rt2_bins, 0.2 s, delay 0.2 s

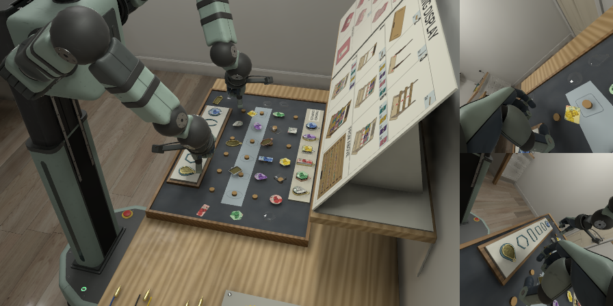R 412 -141 82, 1 0 -100, -14 99 0, 21, tips 14 16 91, 14 63 92, 5 36 62, -9 34 55. L 425 182 53, 0 -2 -100, 39 -92 2, 23, tips 14 -15 90, 13 -64 91, 5 -36 62, -8 -34 55. Base. Camera 705 -895 805, -21 73 -65, 97 26 -3

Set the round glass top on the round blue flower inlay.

0 128 128 128 128 128 128 192 128 128 128 128 128 128 128 128 128 128 128 128 144 138 128 127 128 75 184 128 128 128 128 128 128 128 128 128 128 128 128 128 128 128
